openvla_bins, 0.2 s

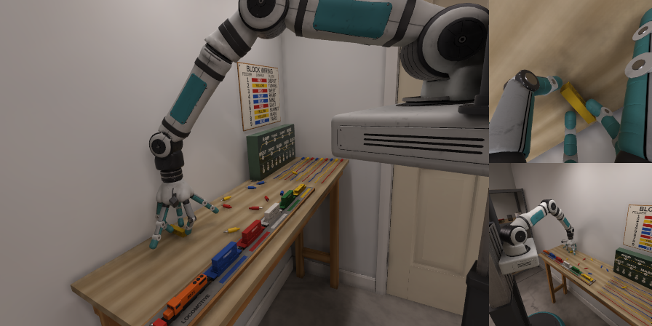R -189 191 737, 10 97 24, -77 -8 63, 47, tips 0 -31 147, 111 -36 131, 18 25 147, -19 25 147, -113 -36 129. Base. Camera 370, -9 -97 -24

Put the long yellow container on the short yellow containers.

128 131 129 128 128 128 58 128 132 128 127 128 129 126 124 128 130 125 128 128 128 128 128 128 128
